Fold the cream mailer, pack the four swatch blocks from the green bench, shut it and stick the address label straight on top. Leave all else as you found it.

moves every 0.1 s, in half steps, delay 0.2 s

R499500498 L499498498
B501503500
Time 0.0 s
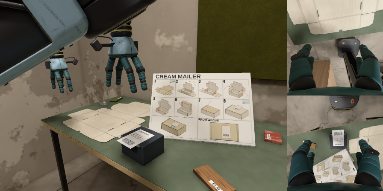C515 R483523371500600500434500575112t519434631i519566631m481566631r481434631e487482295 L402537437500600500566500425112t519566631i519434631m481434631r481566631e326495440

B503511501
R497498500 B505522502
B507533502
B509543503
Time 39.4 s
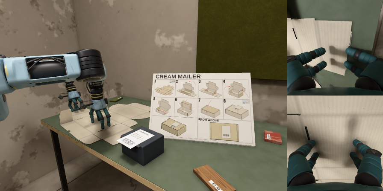C515 R437590454500600501431499572090t519445631i519551631m481548631r481447631e455510383 L385591509523594475435534568041t519530613i519472612m481472612r481530614e303512506

L514490489r500496497
L514490489t500496497
Lr500496497
hold
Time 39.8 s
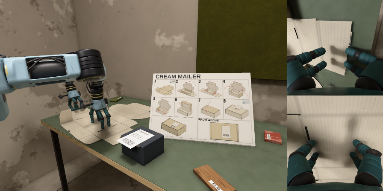C515 R437590454500600501431499572090t519445631i519551631m481548631r481447631e455510382 L385590509523594475435534568041t519529613i519472612m481472612r481529613e303512506

Lr500496497
L511500489t500496497
Lr500496497
Lr500496497
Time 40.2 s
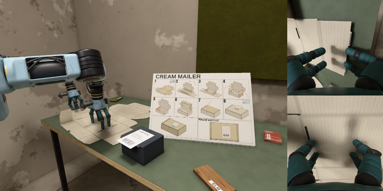C515 R437590454500600501431499572090t519445631i519551631m481548631r481447631e455510382 L385589509523594475435534568040t519529613i519472612m481472612r481529613e303512506

hold
L513498487
L513492487
L516484485
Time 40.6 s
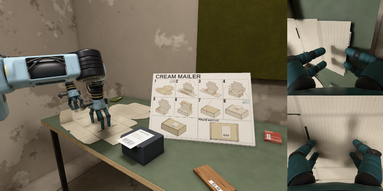C515 R437590454500600501431499572090t519445631i519551631m481548631r481447631e455510382 L385589509524594475435534568039t519528612i519472612m481472612r481528612e303512506

L518478484
L521470478
L527464473
L534462466
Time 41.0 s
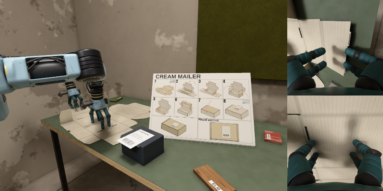C515 R437590454500600501431499572090t519445631i519551631m481548631r481447631e455510382 L386585508523594475435534568039t519527612i519472612m481472612r481528612e303511506

L539464459t500499499
L545470454e527482502
L548478452t500501502r500500501
L541488458t500502503r500502502
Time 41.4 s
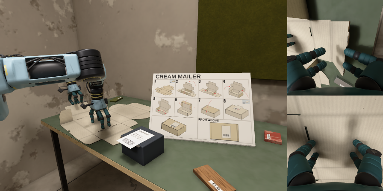C515 R437590454500600501431499572090t519445631i519551631m481548631r481447631e454510383 L390577504524594476435534568037t519525609i519472612m481472612r481525609e305508506

L527496473t500503504r500502503
Lt500504504r500503504
Lt500505504r500504504
Lt500505504
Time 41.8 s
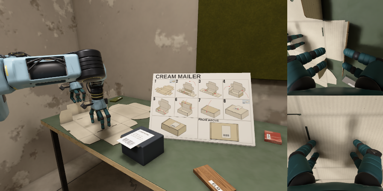C515 R437590453500600501431499572090t519446631i519552631m481549631r481448631e454510383 L395574498523594475435534568036t519525610i519472612m481472612r481525610e309506506

Lt500505503r500504503
Lt500505503r500504503
L502510499t500505503r500504503
L490500510t500505503r500504503
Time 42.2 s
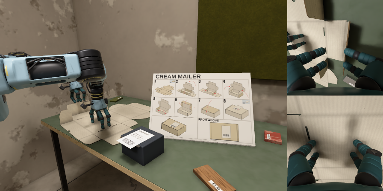C515 R437590453500600501431499572090t519446631i519552631m481549631r481448631e454510383 L395574498524594475435534568038t519527612i519472612m481472612r481527612e309506506

L477496526t500505503
L458512546
L444538562t500501500r500499500
L449574555t500498498r500498498
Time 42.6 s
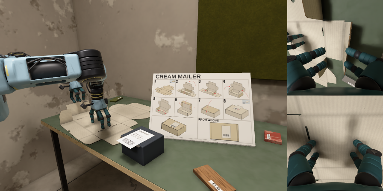C515 R437590453500600501431499572090t519446631i519552631m481549631r481448631e454510383 L394573500523594475435534568042t519530614i519472612m481472612r481530614e307506506

L469598535t500497498e492526499
L500586500t500498498
L527556473
L544520455
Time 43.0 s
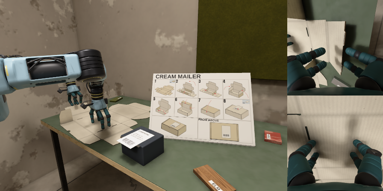C515 R437590454500600501431499572090t519445631i519552631m481549631r481447631e454510383 L385583508524594474436535568041t519529613i519472612m481472612r481529613e301511506

L549494449
L547464450
L545440454
L545426454502500503500e530466499
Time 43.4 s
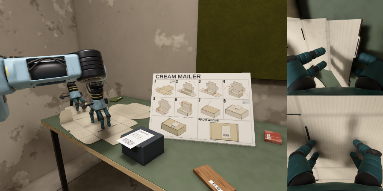C515 R437590454500600501431499572090t519445631i519552631m481549631r481447631e454510383 L392589502524594475436535568040t519528612i519472612m481472612r481528612e308511507

L548426452505500506500e542462498
L556434445509500508500e559456494
L563448438511500511500
L566464432514500514500
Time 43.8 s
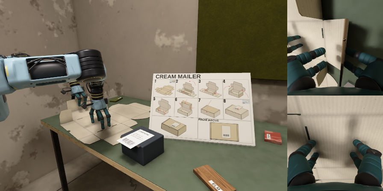C515 R437590454500600501431499572090t519445631i519551631m481549631r481447631e454510383 L398578495522594476435533569040t519528612i519472612m481472612r481528613e312507507

L571478429514500514500
L571496426513502513500
L566508432511502511500e598486466
L534506466507500505500
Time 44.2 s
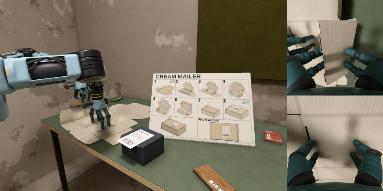C515 R437590454500600501431499572090t519445631i519551631m481549631r481447631e454510383 L410570483514598485433521571039t519528612i519472612m481472612r481528612e331500503

L495500507500500500500t500501501
L459494545493500495500
L440496566492500493500
L432502575493500495500e407510525
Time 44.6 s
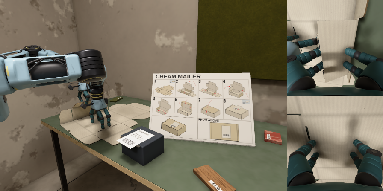C515 R437590453500600501431499572090t519446631i519552631m481549631r481448631e454510383 L414570478511599489432516572040t519528612i519472612m481472612r481528612e334499502

L428502577495500497500e410508518
L437480568498500501500
L451448554502500503500
L478414527508500507500
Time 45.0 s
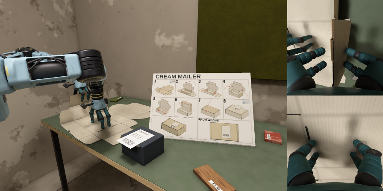C515 R437590453500600501431499572090t519446631i519552631m481549631r481448631e454510383 L404569489514598485433521571040t519528613i519472612m481472612r481528612e322500505

L500396503509500508500
L509420493507500509500e518458488
L509456493e517474492
hold
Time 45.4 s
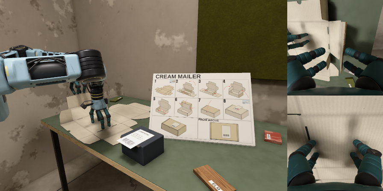C515 R437590454500600501431499572090t519446631i519552631m481549631r481447631e454510383 L398557495513598488432517572040t519528613i519472612m481472612r481528612e316496505

hold
hold
hold
hold
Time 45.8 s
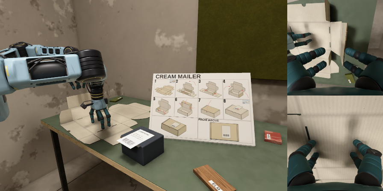C515 R437590454500600501431499572090t519446631i519552631m481549631r481447631e454510383 L399552494510599490432514572040t519528613i519472612m481472612r481528612e318493504

hold
L504500502
hold
hold
L503502500
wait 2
R511494494t500513501i500488501m500486500r500516501 L534502468507500505500t500511511i500486515m500486515r500514515
R524462491t500524500i500471499m500469497r500533498 L566502435511500511500t500523518i500479518m500479518r500520518
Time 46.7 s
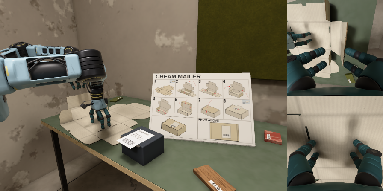C515 R437590454500600501431499572090t519446631i519552631m481549631r481447631e454510383 L399552494510599490432514572040t519528613i519472612m481472612r481528612e318493504

R553438489t500534497i500455493m500453490r500548491 L588506408515500516500t500520515i500482515m500482515r500518515e627472461
R578430482504500502500t500531493i500456486m500459480r500544483 L589512399516500513500i500486507m500486507r500514507e630478451
R596450480511500507500i500471488m500476482r500527485 L576538406512500508500t500505502e614498453
R589474483514500512500t500483495i500522492m500521490r500480490 L557552430e584514464
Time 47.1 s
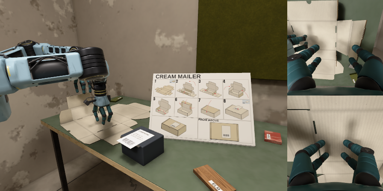C515 R443584453499600501431499572030t519474630i519519629m481515627r481483628e456508380 L410553485503600496431505572081t519550630i519453629m481453629r481547629e330491501

R559492491t500486486i500525490m500523493r500477491 L531542462
Rt500493487i500520492m500518494r500482492
Rt500500491i500507493m500508498r500492496 L499506498
Rt500500497m500503499
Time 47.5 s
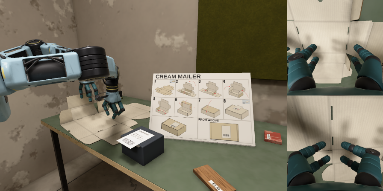C515 R456579450493600507431490572037t519471618i519524617m481523614r481477615e459507372 L419559474499600500431500573090t519553631i519447631m481447631r481553631e346491494

Rr500498500
hold
R502500499 L500502497
R506498498 L502508493
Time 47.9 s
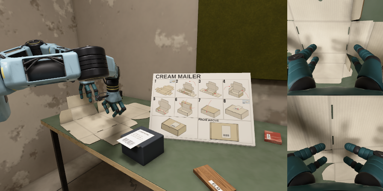C515 R456579450493600507431490572039t519472612i519528613m481528612r481473612e459508371 L419560474500600500431500573090t519553631i519447631m481447631r481553631e346491494

R522498498504502505500 L504526489
R556498494513502513500 L506564488
R589502490522500521500 L507600487
R613504487527500525500 L505622491e530556496
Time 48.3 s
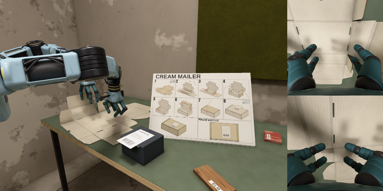C515 R459578450492599509432488572040t519472612i519528613m481528612r481472612e459508371 L420562473500600500431501572090t519553631i519447631m481447631r481553631e347492493

R610504487526500523500 L501622494e526550495
R572502491518500516500 L496596498502500499500e519540495
R533500494 L494568499
L496550501
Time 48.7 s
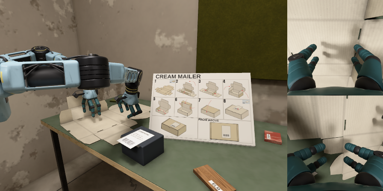C515 R478579449477594523435467569040t519472612i519528613m481528612r481472612e460514366 L421584471499600500431500572090t519553631i519447631m481447631r481553631e352502493

L497540500
L497526500
hold
hold
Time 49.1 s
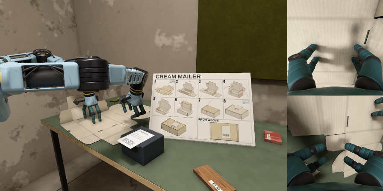C515 R478579448476594525435465568040t519472612i519528613m481528612r481472612e460515366 L421589471500600500431500572090t519554631i519447631m481447631r481553631e353504493

Lm500499500
Lt500498501i500499501
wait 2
R500500503 Lr500499501
Lt500498501m500499501
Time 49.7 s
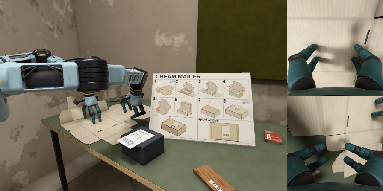C515 R478579448476594525435466568040t519472612i519528613m481528612r481472612e460515366 L421589471500600500431500572090t519554631i519447631m481447631r481554631e354505492

R498500504
hold
R500500503 Lt500497500i500498500r500498500
hold
Lm500499500
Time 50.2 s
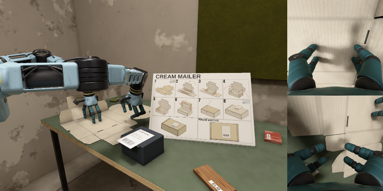C515 R478579449476594525435466568040t519472612i519528613m481528612r481472612e460515367 L421589471500600500431500572090t519554631i519447631m481447631r481553631e353505493

Lm500499500
R503526498 Lr500499501
R506562495 L499524498t500498501
R505578496 L499526498
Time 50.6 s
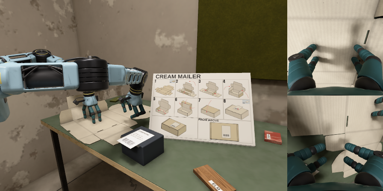C515 R478579449476594525435466568040t519472612i519528613m481528612r481472612e460516367 L421589471501600500431500572090t519553631i519447631m481447631r481553631e353505493

R500568503
R493544508 Lt500497501
R488522514
R485506517
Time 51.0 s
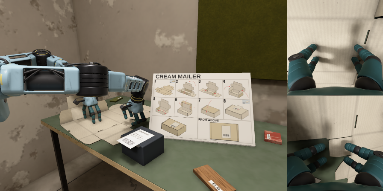C515 R479589448476594525435466568040t519472612i519528613m481528612r481472612e459520368 L421589471501600500431500572090t519554631i519447631m481447631r481553631e353505493

R482502519
R485500517 Lt500496502r500498501
hold
hold
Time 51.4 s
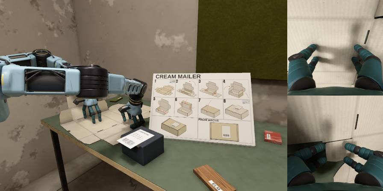C515 R476592451476594525435466568040t519472612i519528613m481528612r481472612e459521370 L421589471501600500431500572090t519554631i519447631m481447631r481553631e354505492

hold
R495498507 Lt500497501i500502501m500502501r500496501
R495494509 Lt500493501i500510501m500510501r500490501
R495488509 Lt500489501i500517501m500517501r500482501
R493478511r500501499 Lt500486501i500521501m500521501r500478501
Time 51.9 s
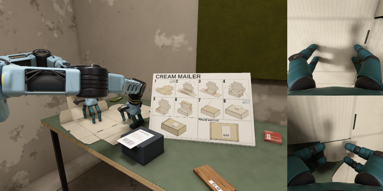C515 R476592451476594524435466568041t519471613i519528613m481528612r481471613e459521371 L421589471500600500431500572090t519554632i519448631m481448631r481554631e354505492

R490464513 Li500519501m500519501r500480501
R485454517t500502498 Lt500490501i500512501m500512501r500487501
R477448526r500502498 Lt500496501i500506501m500505501r500494501
R469446532 Lt500498500i500503500m500502500r500497500
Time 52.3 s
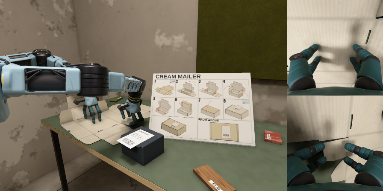C515 R476588452476594525435466568041t519471613i519528613m481528612r481471613e459520371 L421589470501600500431500572081t519550632i519453632m481454632r481548632e354505492

R461452541 Lt500499500i500501500m500499500r500499500
R454460549 Lt500501500i500499500m500498500r500501500
R450474553 Li500498500m500498500r500502500
R449486555t500499501r500499501 Lt500502500m500497500r500503500
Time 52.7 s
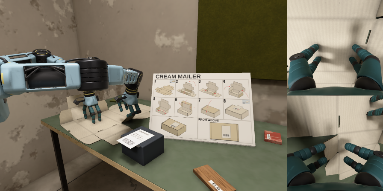C515 R472579455477594524435466568039t519473611i519528613m481528612r481473611e459515372 L421589471501600500431500572080t519549631i519452631m481453631r481547631e354505492

R449500555r500498502 Lt500503500i500498500r500504500
R449512555t500498502 Li500497500m500497500r500505500
R453526553t500497503r500496503 Lm500496500
R456540548t500496503 Lt500504500
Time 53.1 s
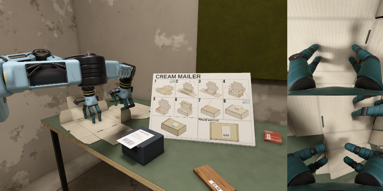C515 R464574464477594524435466568037t519475610i519528613m481528612r481475610e456513378 L421589471500600500431500572080t519548631i519452631m481452631r481546631e354505492

R465556540t500495504r500494504
R475568530t500493504r500493504 Lr500505500
R485568517
R490554510r500499500
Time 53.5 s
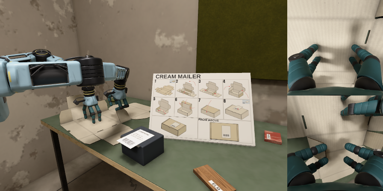C515 R456578473477594524435466568037t519475611i519528613m481528612r481475611e453516386 L421589471500600501431500572080t518547631i519451631m481452631r481547631e354505492

R497544505r500501499 Li500497500
R500532503
R500516500t500500499r500501499
R502498499
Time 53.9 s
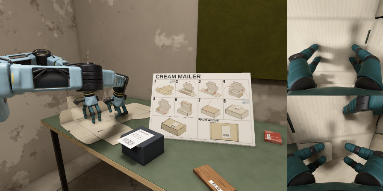C515 R454589475476594524435466568041t519471613i519528613m481528612r481471613e450521389 L421589471500600500431500572080t519548631i519451631m481452631r481547631e354505492

R509472493
R518446484
R531428468 Lm500496500
R541424458500500500500
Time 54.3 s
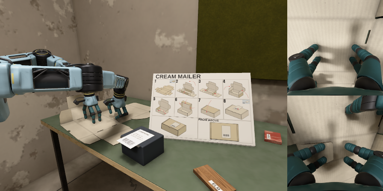C515 R455587474476594525435466568041t519471613i519528613m481528612r481472612e452519387 L421589471500600500431500572081t519548631i519451631m481452631r481547631e354505492

R542420456t500500499
R537420463
R523442477
hold
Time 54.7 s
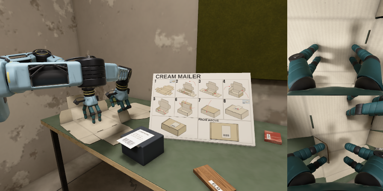C515 R462574467477594525435466568040t519472612i519528613m481528612r481472612e456513379 L421589471500600500431500572081t519548631i519451631m481452631r481548631e354505492

R502490499
R501498502
hold
hold
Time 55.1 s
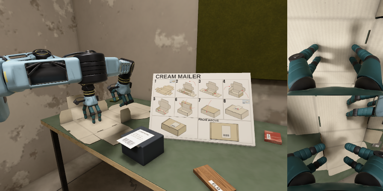C515 R464568464477594525435466568040t519472612i519528613m481528612r481472612e457511377 L421589471500600500431500572081t519548631i519451631m481452631r481548631e354505492

hold
hold
R500502503
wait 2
R485510458e517490454
R470516414
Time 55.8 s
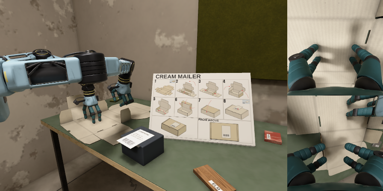C515 R464568464476594525435466568040t519472612i519528613m481528612r481472612e457511377 L421589471500600500431500572081t519548631i519451631m481452631r481548631e354505492

R457524381
R451530373
R446534374
R443538377
